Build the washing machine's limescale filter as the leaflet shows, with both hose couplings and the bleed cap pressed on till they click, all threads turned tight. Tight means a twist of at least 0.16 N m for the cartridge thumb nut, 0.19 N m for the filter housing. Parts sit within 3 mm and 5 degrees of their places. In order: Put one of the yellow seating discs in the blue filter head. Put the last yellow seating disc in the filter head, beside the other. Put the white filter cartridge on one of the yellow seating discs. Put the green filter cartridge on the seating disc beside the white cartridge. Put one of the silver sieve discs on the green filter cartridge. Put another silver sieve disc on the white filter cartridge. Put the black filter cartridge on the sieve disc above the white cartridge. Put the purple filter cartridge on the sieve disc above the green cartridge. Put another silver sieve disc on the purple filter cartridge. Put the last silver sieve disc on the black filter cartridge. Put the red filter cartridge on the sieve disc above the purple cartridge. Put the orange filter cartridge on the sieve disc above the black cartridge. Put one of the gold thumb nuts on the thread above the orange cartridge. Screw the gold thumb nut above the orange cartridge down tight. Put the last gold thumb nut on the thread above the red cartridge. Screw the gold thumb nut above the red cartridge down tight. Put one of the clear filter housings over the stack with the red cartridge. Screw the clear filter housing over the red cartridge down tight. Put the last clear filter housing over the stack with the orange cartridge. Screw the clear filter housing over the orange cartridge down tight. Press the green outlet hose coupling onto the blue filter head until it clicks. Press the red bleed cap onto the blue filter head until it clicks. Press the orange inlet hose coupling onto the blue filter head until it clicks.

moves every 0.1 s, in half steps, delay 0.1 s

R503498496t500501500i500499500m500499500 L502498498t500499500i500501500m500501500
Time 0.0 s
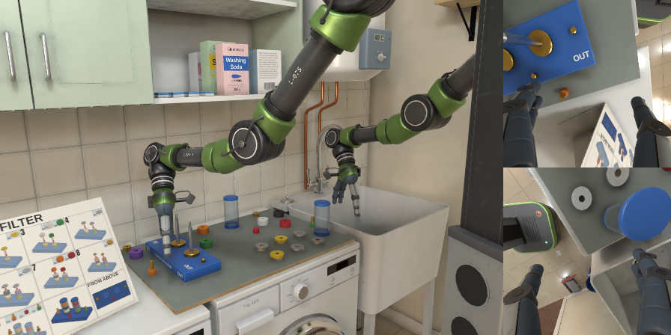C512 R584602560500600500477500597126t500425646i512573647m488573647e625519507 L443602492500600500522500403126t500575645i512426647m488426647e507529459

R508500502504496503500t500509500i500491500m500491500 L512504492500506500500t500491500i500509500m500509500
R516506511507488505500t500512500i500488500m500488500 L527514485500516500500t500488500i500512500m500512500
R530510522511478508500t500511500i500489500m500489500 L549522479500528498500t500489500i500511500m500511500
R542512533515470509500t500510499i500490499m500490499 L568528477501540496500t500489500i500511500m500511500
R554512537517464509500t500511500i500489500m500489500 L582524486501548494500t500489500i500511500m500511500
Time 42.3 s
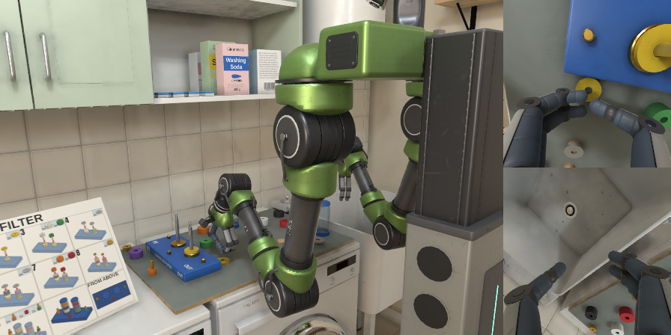C512 R593605613502597524493524403062t500460646i512539647m488539647e612611520 L478624521500600499432501573000t500511630i512493631m488495631e524614444

Li500496502m500496502
Lt500505502i500496502m500496502
Lt500505502i500496502m500496502
Lt500506502i500496502m500496502
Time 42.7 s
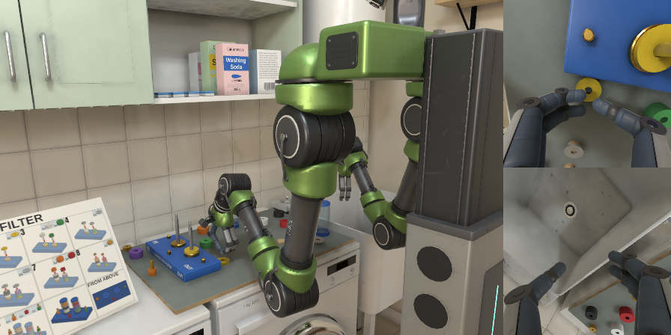C512 R593605613502597524493524403062t500460646i512539647m488539647e612611520 L478624521500600499432501573011t500518633i512489633m488491633e524614444

Lt500506502i500496502m500496502
Lt500506502i500496502m500496502
Lt500506502i500496502m500496502
Lt500506502i500496502m500496502
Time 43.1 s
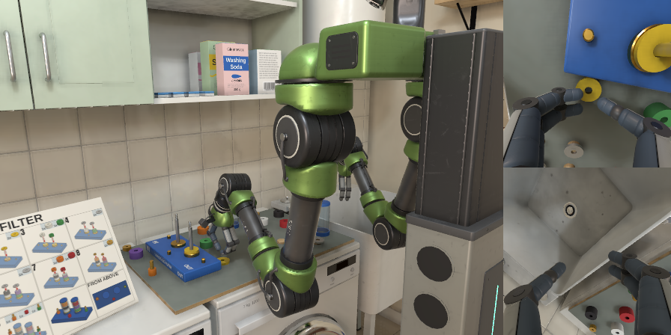C512 R593605613502597524493524403062t500460646i512539647m488539647e612611520 L478624521500600499432501573022t500525636i512485635m488486636e524614444

Lt500506502i500496502m500496502
Lt500506502m500496502
Lt500506501i500497501m500496501
Lt500506501i500498501m500496501
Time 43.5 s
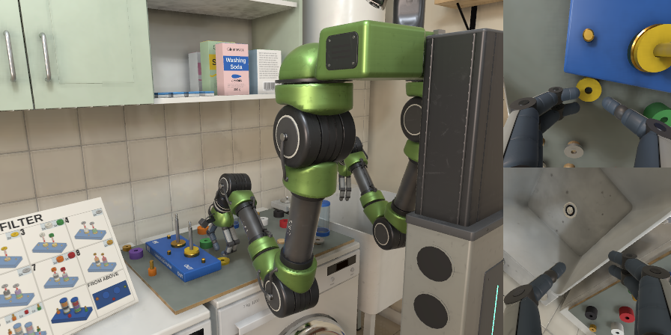C512 R593605613502597524493524403062t500460646i512539647m488539647e612611520 L478624521500600499432501573032t500531638i512481637m488482638e524614444

Lt500506501m500497501
Lt500517502i500496503m500496503
Lt500516502m500496503
Lt500514502i500496503m500496503
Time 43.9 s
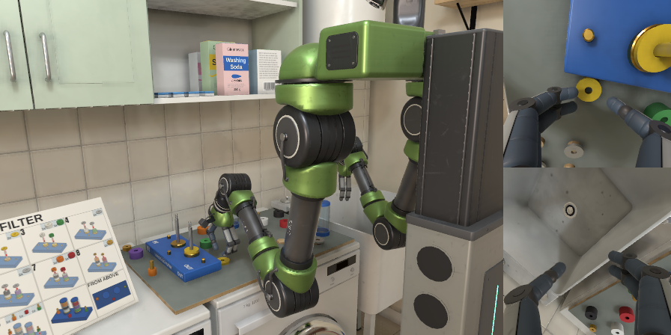C512 R593605613502597524493524403062t500460646i512539647m488539647e612611520 L478624521500600499432501573047t500542639i512478639m488478640e524614444

Lt500511502i500496503m500496503
L500498498502500502500t500509502m500496503
L503498496t500509501i500496503m500496503
L503498496504500503500t500509501i500496503m500496503
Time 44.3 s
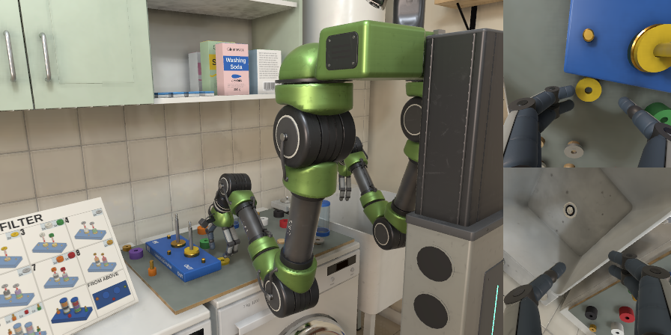C512 R593605613502597524493524403062t500460646i512539647m488539647e612611520 L478624521500600499432500573066t500557642i512474642m488473643e524614443

L503498496504500503500t500509500i500496503m500496503
L503498496506500503500t500509500i500496503m500496502
L503498496505500505500t500509499i500497502
L503498494505498505500t500509499
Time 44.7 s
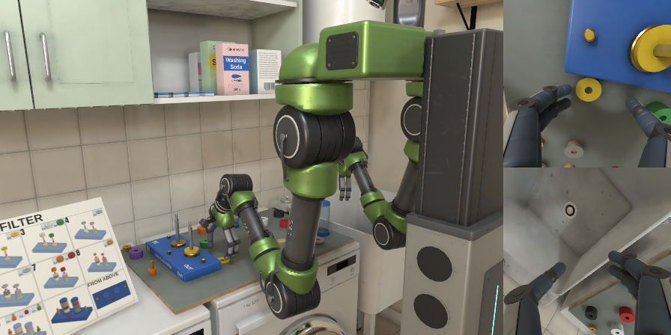C512 R593605613502597524493524403062t500460646i512539647m488539647e612611520 L479624521499600501432498573082t500567642i512469646m488468646e525614442

L503496494505498505500t500509498
L503496494505498505500t500508498
L503496494505500505500t500508498
L503496496505500505500t500507498
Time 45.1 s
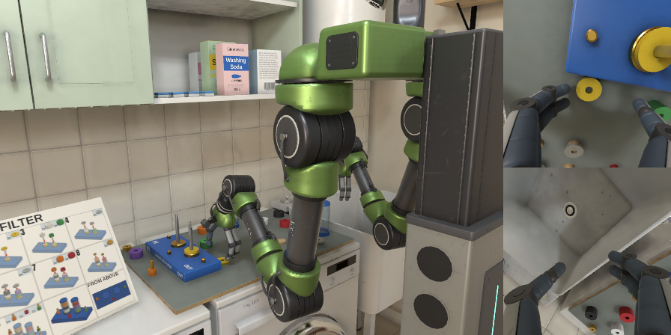C512 R593605613502597524493524403062t500460646i512539647m488539647e612611520 L479623520496600504431494572093t500578640i512467647m488468647e526615440

L501498496505500505500t500507498
L501498496505500505500t500507498
L503498494t500507498
L503496496506500503500t500507497
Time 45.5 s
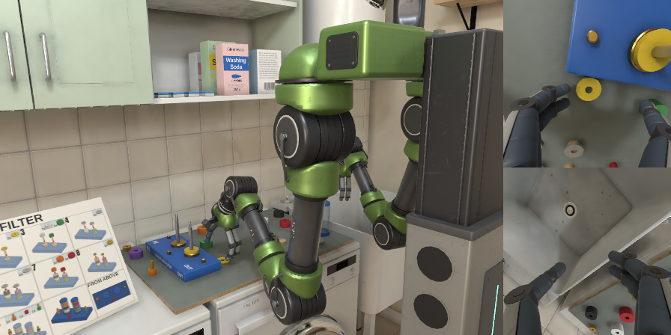C512 R593605613502597524493524403062t500460646i512539647m488539647e612611520 L479623520493600507431491572102t500587638i512467647m488468647e527615438

L503496496506498503500t500508495
Lt500509494
L501498496504498503500t500508495
L501498496t500506496
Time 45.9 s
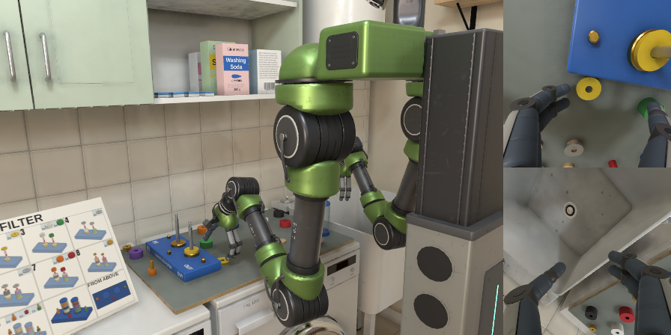C512 R593605613502597524493524403062t500460646i512539647m488539647e612611520 L479623520492599509431488571112t500596632i512467647m488468647e528615436

L501498496502500502500t500506495
hold
hold
hold
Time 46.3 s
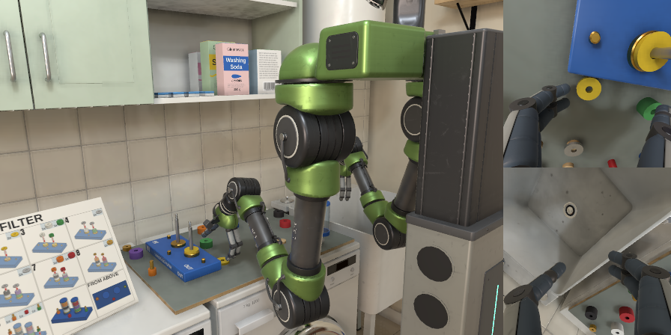C512 R593605613502597524493524403062t500460646i512539647m488539647e612611520 L479623520491599510431487571118t500603627i512467647m488468647e528615436

Lt500499500i500498500m500498500
Lt500493506i500489503m500489503
Lt500484513i500479503m500475503
Lt500481514i500466501m500469502
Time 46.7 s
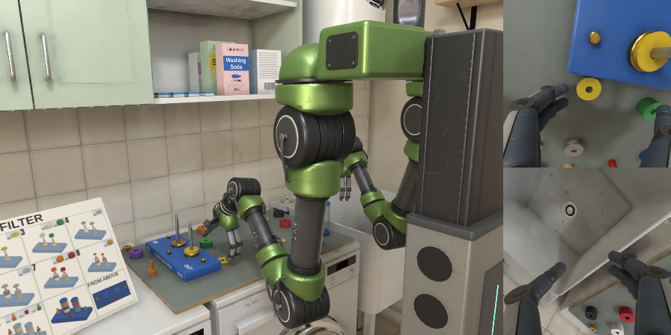C512 R593605613502597524493524403062t500460646i512539647m488539647e612611520 L479623520491599510431487571123t500598632i512458649m488458649e528615436

Lt500477513i500468497m500472498
Lt500486507
Lt500491504m500488497
Li500496499
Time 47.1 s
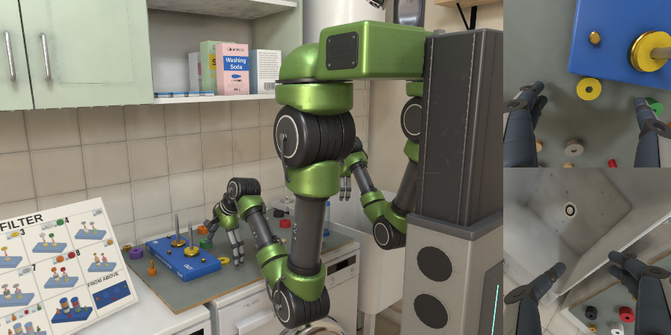C512 R593605613502597524493524403062t500460646i512539647m488539647e612611520 L479623520491599510431487571126t500577644i512428647m488430648e528615436

hold
L500500498t500491501i500508500m500508500
Lt500487501i500512500m500512500
L500502498t500488500i500511500m500511500
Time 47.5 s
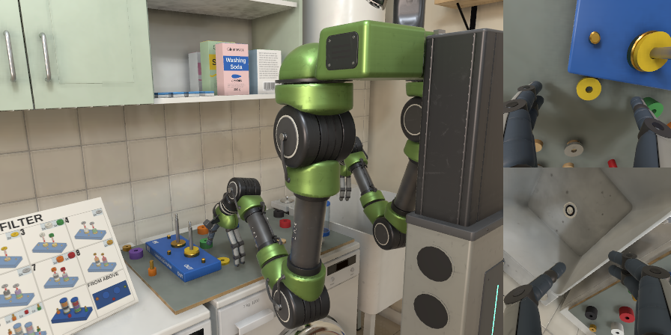C512 R593605613502597524493524403062t500460646i512539647m488539647e612611520 L479623520491599510431487571118t500569646i512433647m488434647e528615436

L500502498498500500500t500489499i500510499m500510499
L500502500498500498500t500490500i500511500m500510500
L500502500t500489500i500511500m500511500
L498502500498500498500t500488500i500512500m500512500
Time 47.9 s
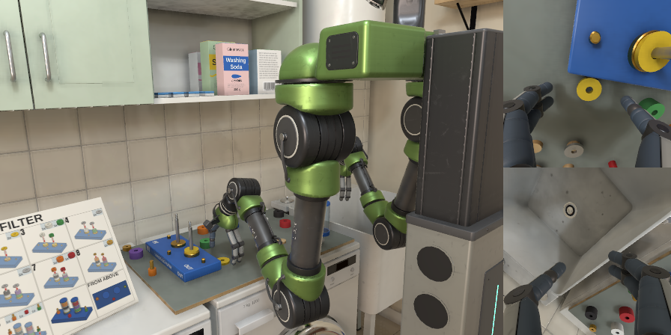C512 R593605613502597524493524403062t500460646i512539647m488539647e612611520 L479623520491599509431488571093t500556646i512446647m488446647e528615436

L498502500496500497500t500489500i500512500m500511500
L498502500t500489500i500512500m500511500
L498504500496500497500t500488500i500512500m500512500
L498504500496500497500t500488500i500512500m500512500
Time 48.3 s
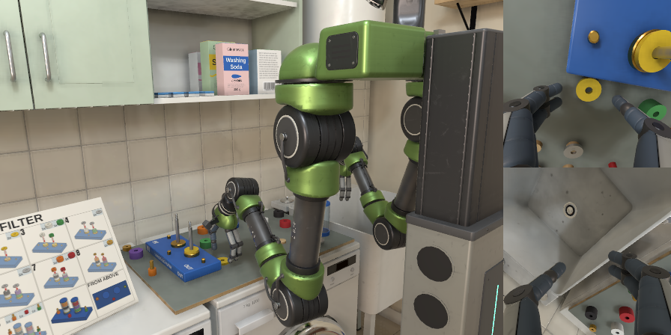C512 R593605613502597524493524403062t500460646i512539647m488539647e612611520 L479624520493599507431490572066t500542646i512460647m488459647e527615437

L498504500497500495500t500488500i500512500m500512500
L498504500497500495500t500488500i500512500m500512500
L500504502497500495500t500495499i500504499m500504499
L500504502t500498500i500502500m500503500
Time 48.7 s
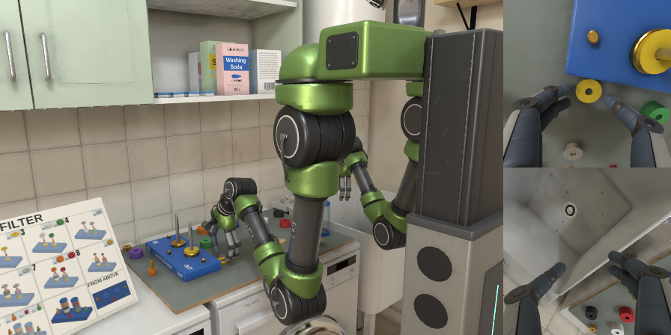C512 R593605613502597524493524403062t500460646i512539647m488539647e612611520 L479625520495600505431493572040t500529646i512472647m488471647e527615438

L500504502496500497500t500496499i500503499m500504499
L498504500496500497500t500487497i500510498m500510498
L498504500496500497500t500498500i500501500m500501500
L498504500497500495500t500492498i500506499m500507499
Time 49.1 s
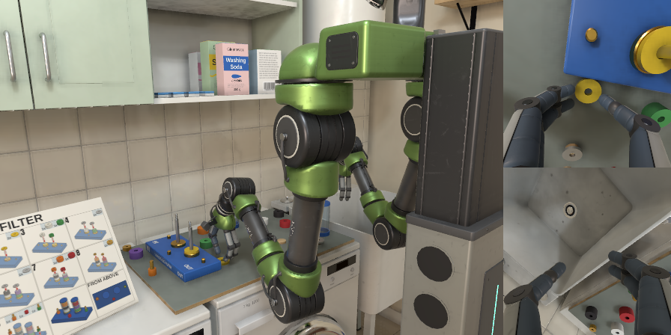C512 R593605613502597524493524403062t500460646i512539647m488539647e612611520 L478625521496600504431495572027t500522644i512477645m488477645e526615440

L498504500t500505501i500498501m500498501
L498504500496500497500t500503501
L498504500496500497500
hold
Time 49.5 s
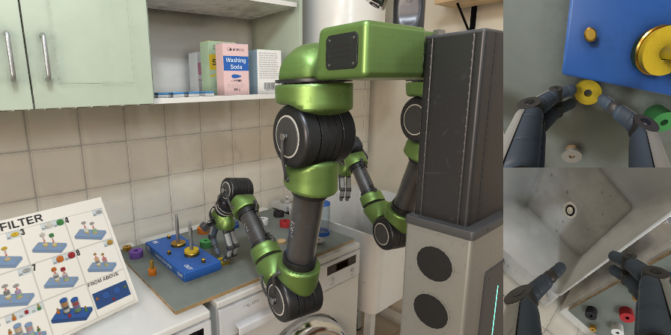C512 R593605613502597524493524403062t500460646i512539647m488539647e612611520 L478626521498600502431497572032t500525645i512476646m488476646e525614441

L500502500498500498500
L500502500498500498500
L500502500498500498500
hold
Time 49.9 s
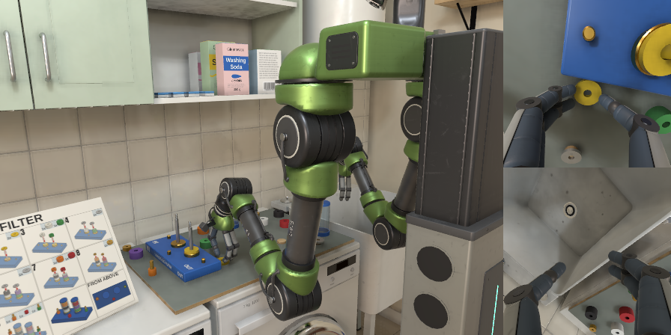C512 R593605613502597524493524403062t500460646i512539647m488539647e612611520 L478627521499600501430499572033t500526645i512476646m488476646e525614442

L498502498
L500504498
L500506498
L500508498
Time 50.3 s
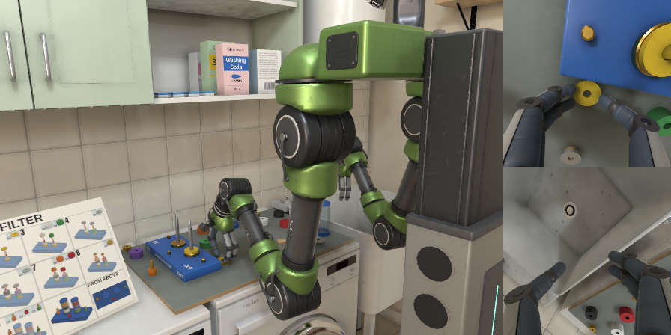C512 R593605613502597524493524403062t500460646i512539647m488539647e612611520 L478627521500600500430500572033t500526645i512476646m488476646e525614442

L500508498
L500508498
L500506498
L500504498
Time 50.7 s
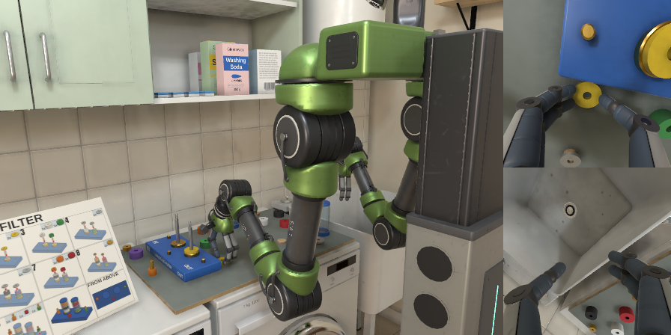C512 R593605613502597524493524403062t500460646i512539647m488539647e612611520 L478629521500600500430500572033t500526645i512476646m488476646e525614441

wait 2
L508502491
L516504481i500499500m500499500
L531504465t500501501i500499501
L542502451
